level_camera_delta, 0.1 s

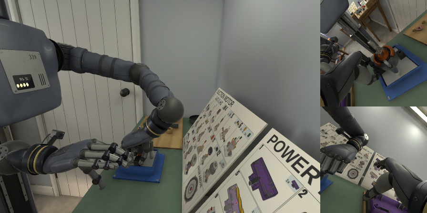R -110 246 313, 77 64 2, 64 -76 -11, 96, tips 15 -12 123, 21 106 124, 4 106 125, -13 107 122, -28 104 102. L -83 317 454, -6 100 1, 97 7 -23, 8, tips 17 -30 125, 18 -61 126, 7 -45 62, -10 -43 56, -22 -42 51. Base. Camera 372, 0 28 96, 100 1 0

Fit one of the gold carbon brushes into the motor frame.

R500500500t500500500i500500500m500500500r500500500l500500500 L500467501500491500510t500507500i500492500m500501504r500502503l501502502 B500500500
